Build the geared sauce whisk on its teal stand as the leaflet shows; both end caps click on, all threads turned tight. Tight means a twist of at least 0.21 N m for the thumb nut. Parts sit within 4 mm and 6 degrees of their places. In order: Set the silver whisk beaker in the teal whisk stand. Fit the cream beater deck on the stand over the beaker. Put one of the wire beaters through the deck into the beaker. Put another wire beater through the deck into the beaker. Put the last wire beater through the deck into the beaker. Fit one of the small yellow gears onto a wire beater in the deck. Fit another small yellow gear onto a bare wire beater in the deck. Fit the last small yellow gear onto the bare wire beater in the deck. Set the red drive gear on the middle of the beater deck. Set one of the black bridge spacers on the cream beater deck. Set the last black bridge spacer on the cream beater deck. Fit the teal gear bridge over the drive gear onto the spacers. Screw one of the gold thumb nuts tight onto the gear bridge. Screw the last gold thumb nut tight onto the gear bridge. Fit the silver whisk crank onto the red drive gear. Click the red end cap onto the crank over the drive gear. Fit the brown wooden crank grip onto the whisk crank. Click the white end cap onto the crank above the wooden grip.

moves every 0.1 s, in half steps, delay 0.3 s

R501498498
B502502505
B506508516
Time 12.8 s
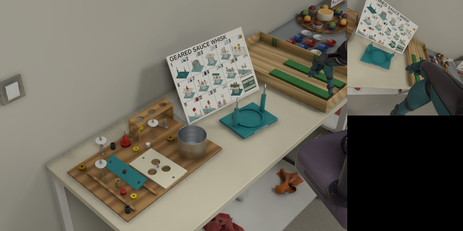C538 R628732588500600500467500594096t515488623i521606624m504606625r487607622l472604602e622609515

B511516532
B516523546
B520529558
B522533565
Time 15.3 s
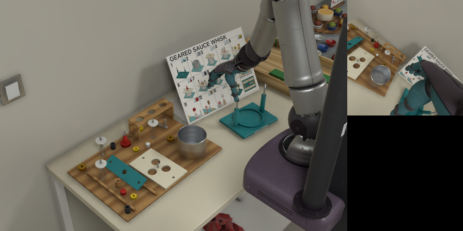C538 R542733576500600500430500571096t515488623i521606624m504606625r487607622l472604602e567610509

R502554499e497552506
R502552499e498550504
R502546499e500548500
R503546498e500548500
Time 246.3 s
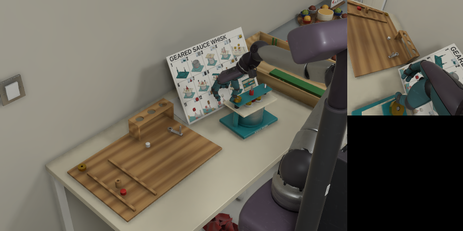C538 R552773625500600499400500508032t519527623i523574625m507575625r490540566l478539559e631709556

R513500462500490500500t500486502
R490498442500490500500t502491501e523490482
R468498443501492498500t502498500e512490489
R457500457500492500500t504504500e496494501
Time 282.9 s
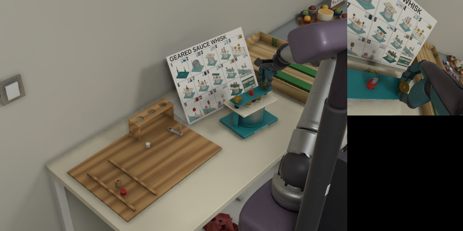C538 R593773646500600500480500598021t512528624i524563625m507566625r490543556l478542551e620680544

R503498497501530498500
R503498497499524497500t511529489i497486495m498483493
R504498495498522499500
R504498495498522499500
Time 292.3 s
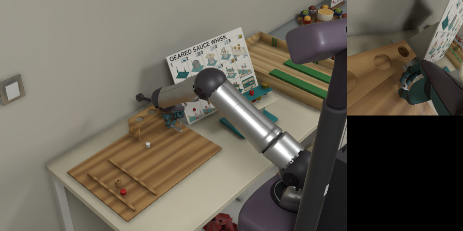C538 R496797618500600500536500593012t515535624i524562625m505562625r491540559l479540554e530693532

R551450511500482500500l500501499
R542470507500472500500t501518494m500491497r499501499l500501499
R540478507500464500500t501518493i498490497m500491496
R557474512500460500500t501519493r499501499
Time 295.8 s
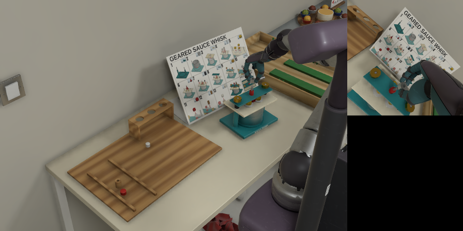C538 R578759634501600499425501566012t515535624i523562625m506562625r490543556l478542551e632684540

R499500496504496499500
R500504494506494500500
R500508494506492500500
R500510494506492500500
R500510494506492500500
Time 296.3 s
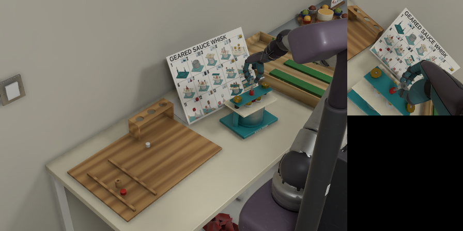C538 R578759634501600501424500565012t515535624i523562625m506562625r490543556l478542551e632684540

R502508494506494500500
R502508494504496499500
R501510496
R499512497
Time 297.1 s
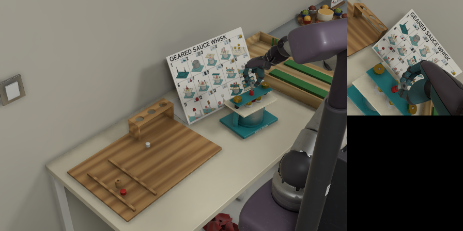C538 R578764634501600506420497560012t515535624i523562625m506562625r490543556l478542551e636686539

R499512496
R501512496
R501512496
R501510498
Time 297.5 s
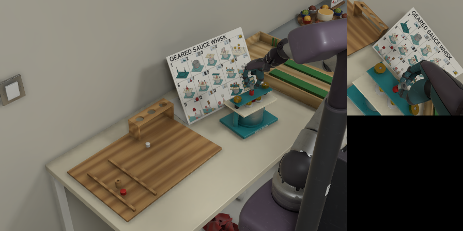C538 R578766634501600506420497560012t515535624i523562625m506562625r490543556l478542551e636688540

R499510497
hold
hold
hold
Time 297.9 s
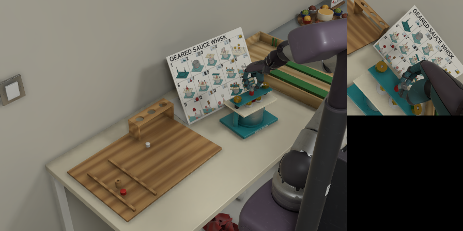C538 R578768634501600506420497560012t515535624i523562625m506562625r490543556l478542551e636688540

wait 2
Rt501510497i499495499m500494498
R501498496t501500500i500499500m500499500
R501496498t500498500i500502500m500502500
R501494498t500496500i500504500m500504500
R499484497t499490500i500509500m500509500r500499502l500499501
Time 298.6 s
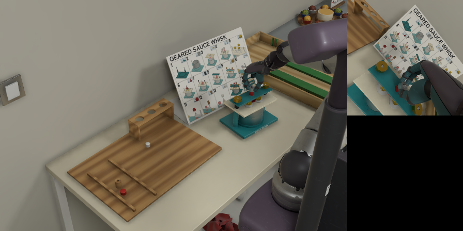C538 R578769634501600506420497560013t515534624i524562625m506562625r490543556l478542551e636689541

R499474497t500490500i500509500m500509500r500496503l500499503
R499468497t500494500i500503500m500504500r500499505l500499503
R501470498m500499500r500499503l501499505
R501478496m500498500r500500502l500500503
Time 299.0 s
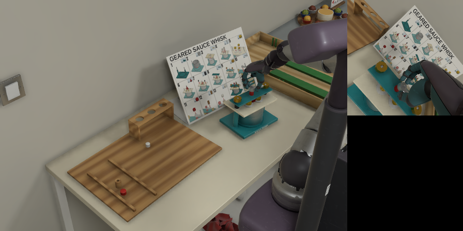C538 R578767634501600506420497560027t514527625i524569625m506569625r490542557l478541552e636688540

Rr500501504l500500503
Rr500501504
R499498497
Rr500500502l501500501
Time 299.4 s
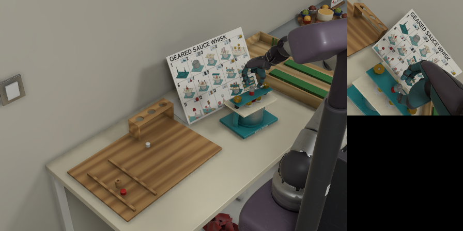C538 R578763634501600506420497560032t515523624i524570625m506570625r490541561l478540556e635686539

Rr500499501
Rt500496501i499505502m500496498
Rt500486502i497517502m499483487l500499501
Rt500474500i496525500m499474467
Rt501471498i495528497m500481462
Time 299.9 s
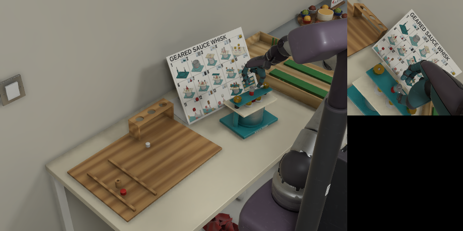C538 R578763634501600506420497560032t515523624i524571625m506570625r490541565l479540558e635686539

Rt501479497i494519496m501492470r500500501
Rm501499482
hold
Rm500500495
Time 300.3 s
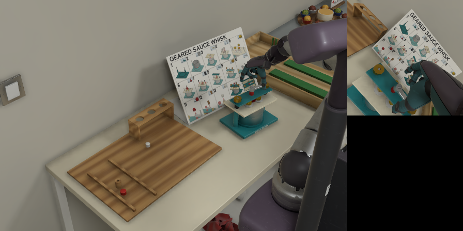C538 R578763634501600506420497560064t515494625i519602625m505544588r490541566l478539559e635686539

R499496497t500505501i500495501
R497482495t500511501i500488501
R492468491t500515501i500489500
R470476471500498500500t500512500i500493499e496482488
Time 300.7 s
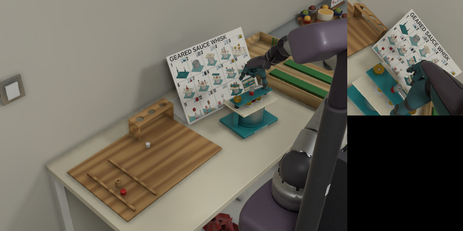C538 R578763634501600506420497560070t515489623i515603625m506544575r490541566l478539559e635686539

R444496448500496500500t500511500i500491499
R420516429498494499500t500512500i500488500
R409524419498494499500t500512500i500488500
R404528416497492501500t500510500i500488500
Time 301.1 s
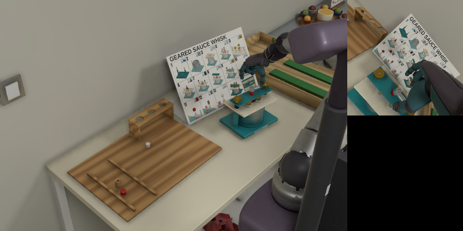C538 R575759631501600506419497559047t515505625i515590625m506544574r490541566l478539559e635684538

R404528414t500508500i500495500
R404528416499494502500t500502500i500495500
R404528416500494500500t500502500
R404528416498492499500t500502499i500496499r500500499
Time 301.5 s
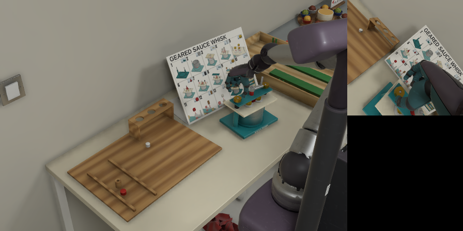C538 R558764617501600505417498556026t515518625i515574625m506544574r490541566l478539559e630678536

R404528414498492499500t500510498i501490498m500500498r500500498l501500498
R404528414t500503500i500497500m500499500r500500499l501500500
R404526416499494502500t500506499i500494499m500500498r500500498l500500499
R406526416499494502500t500496501i499506501m500500501r500500501l500500501
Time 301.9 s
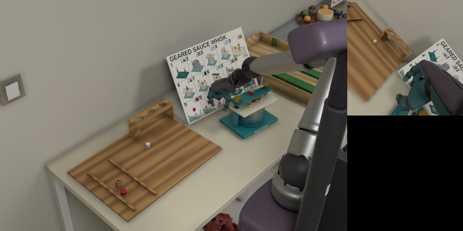C538 R540769602501600504415498552020t516522624i516570625m506544574r490541566l478539559e619672535

R406528416498492499500i499505501l500500501
R406528416498492499500m500500502
R404528416
R406526416499494502500
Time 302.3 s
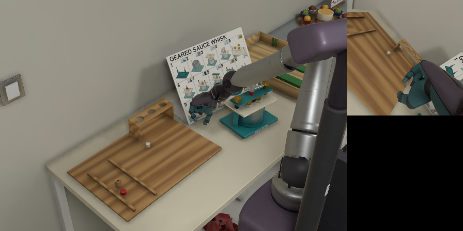C538 R522775587500600503413498549015t515525624i515568625m506543573r490540565l479539559e604667536

R406526414500494500500
R406528414500494500500
R404528416500494500500
R404526416499492502500
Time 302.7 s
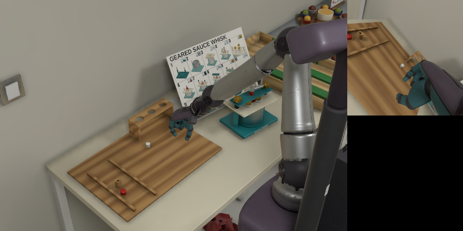C538 R504780572500600502411499545019t515523624i515571626m506543574r490541566l479539559e584663533

R404526416497492501500
R406528416498492499500
R406528416500494500500
R406528414500494500500
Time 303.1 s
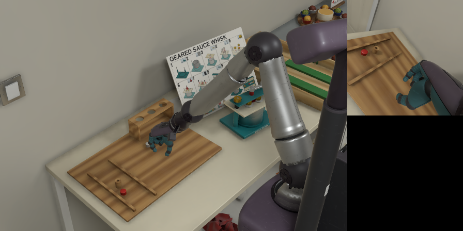C538 R485786557500600502409499541020t515522624i515571626m506543574r490541566l479539559e562663526

R407526417499494502500
R417526426497494501500
R430524437500494500500
R455528458500496500500
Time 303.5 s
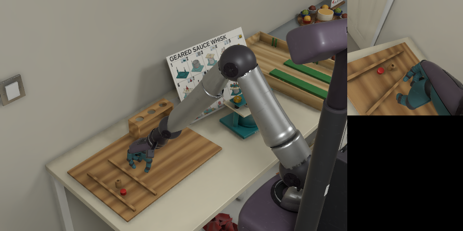C538 R467791542500600501407500538020t515522624i515571626m506543574r490541566l479539559e544667516

R477530475
R494524492
R499512497
hold
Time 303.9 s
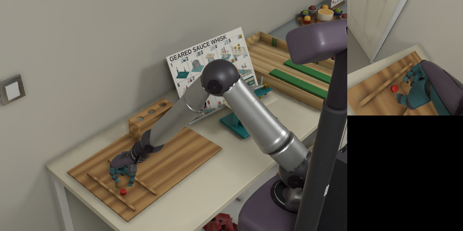C538 R455797531500600500406500535020t515522624i515571626m506543574r490541566l479539559e532673507

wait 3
R504498501
R505498504
hold
hold
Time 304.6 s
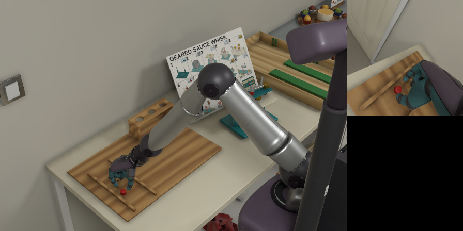C538 R454799531500600500406500535020t515522624i515571626m506543574r490541566l479539559e529675507

hold
R502514501
R501528503
R501538503
R502536501
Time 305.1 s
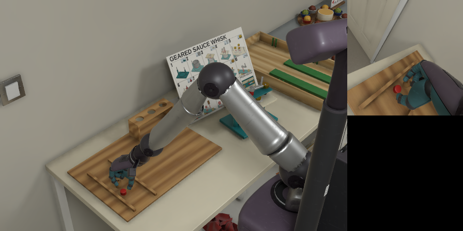C538 R454799531500600500406500535020t515522624i515571626m506543574r490541566l479539559e529675507

R503524499
hold
hold
hold
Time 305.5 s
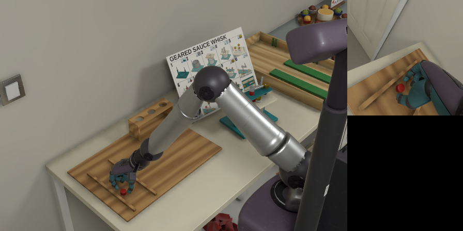C538 R454805532500600500406500535020t515522624i515571626m506543574r490541566l479539559e526679508

Rt500506500i500494500
hold
Rt500505500i500494500
Rt499505500i500494500
Ri500494500
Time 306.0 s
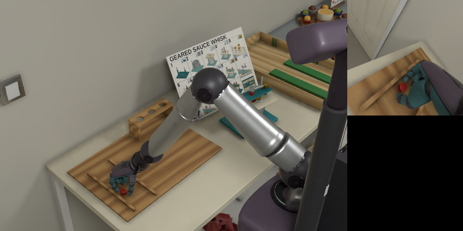C538 R454807532500600500406500535018t515524625i515570626m506543574r490541566l479539559e525680508

Rt500502500
Rt501504499i501494498m500500499
Rt501509497i501491496m500500497r500500497l500500498
R502496501t501513496i502489496l501500497
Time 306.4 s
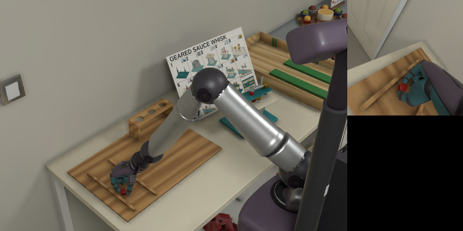C538 R454807532500600500406500535009t515529625i515563626m506543574r490541566l479539559e525680508

R502482501m500500497r500500497
R506464502m500500497r500500497l501501497
R516440509m500500497
R529426522499502502500i501489497m500500497r500500497l500500498
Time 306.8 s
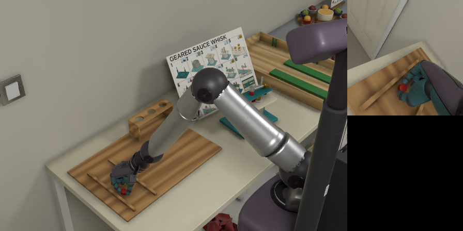C538 R454806532500600500406500535008t515530624i515561625m506544572r490541564l479539558e525680508

R548430541500506500500m500500497r500500497l500500498
R568448556500510500500
R583462567500512500500m500500497r499501497l500501498
R591466576500514500500
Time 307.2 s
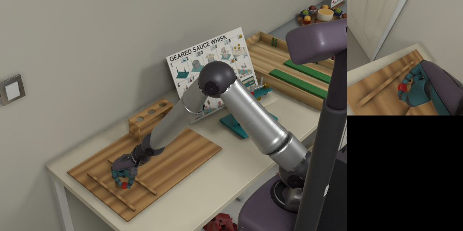C538 R456797533500600500406500535007t515530624i515562625m506544569r490540561l479540555e532674509

R596468580500512500500t502511497m500500497
R598468581498512499500m500501498r500501499l500501499
R598468581498512499500
R596468580500512500500
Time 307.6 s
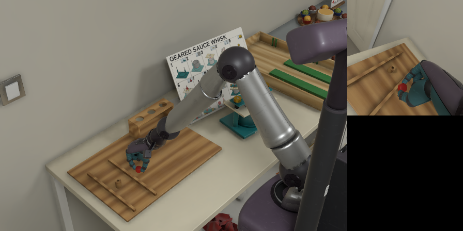C538 R470789545500600500409499542007t515530624i515562625m506544565r490541557l479541552e544666515

R596470578500512500500r500501499
R596470580500512500500
R596470580500514500500
R598468581500514500500
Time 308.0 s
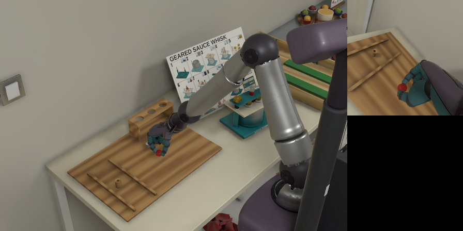C538 R488783559500600500413500549008t516530624i515562625m506545563r490542556l478542551e561662523

R598468581500512500500
R598468581500512500500
R596470580500512500500
R596470580500512500500
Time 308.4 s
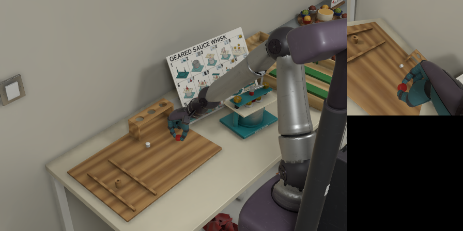C538 R505778574500600500417500556008t516530624i515562625m506545563r490543556l478542551e579660528

R596470580500512500500
R596468580500514500500e578516505
R596468578500514500500
R596468578500512500500
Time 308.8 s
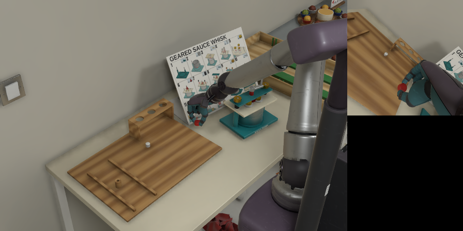C538 R523772589500600500421500562008t516530624i515562625m506545563r490543556l478542551e596662531

R596470578500512500500
R596470578500512500500t500511497
R594470578500512500500
R594468578500512500500
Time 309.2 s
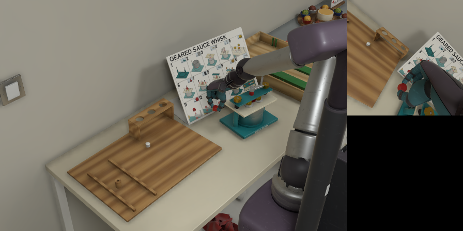C538 R541767603500600500427500568008t516530624i515562625m506545563r490543556l478542551e610665531

R594468578501512498500
R591470574501512498500
R583474567501512498500
R570480557500512500500
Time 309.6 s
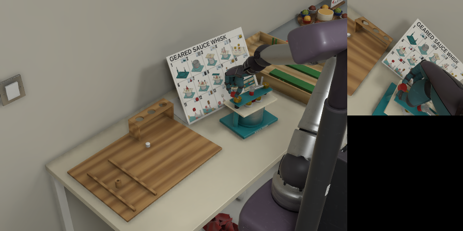C538 R559761618499600500432500574008t515530624i515562625m506545563r490543556l478542551e619669532

R548498539
R527516521
R510518508
hold
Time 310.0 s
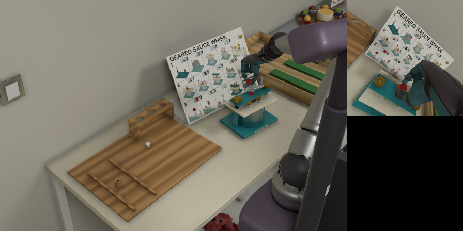C538 R575757631500600500438500579008t515530624i515562625m506545563r490543556l478542551e624673534

R501500498
hold
hold
hold
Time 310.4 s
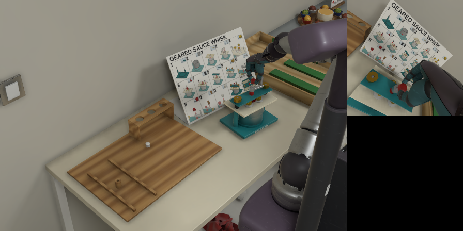C538 R578759634500600499439500579008t515530624i515562625m506545563r490543556l478542551e625676536

hold
R497498495
hold
R497498495
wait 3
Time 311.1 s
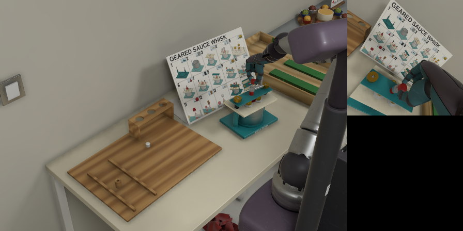C538 R578759634500600500439500579008t515530624i515562625m506545563r490543556l478542551e625675536

R499500497
R499502497
R499506497
R501508498
R498508499
R498508499503500499500
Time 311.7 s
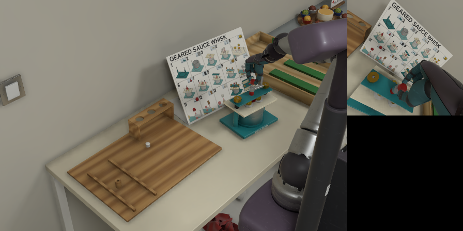C538 R578760634500600500439500579008t515530624i515562625m506545563r490543556l478542551e625675536

R498508499
R501510498
R501508498
R501508496
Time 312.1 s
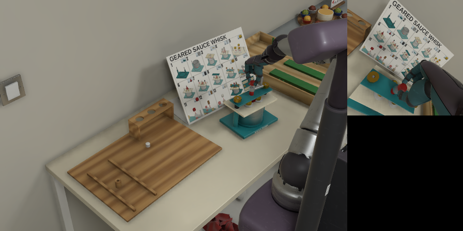C538 R578762634500600500439500579008t515530624i515562625m506545563r490543556l478542551e625676537

R499508496
R499508496
R499508497
R501508498
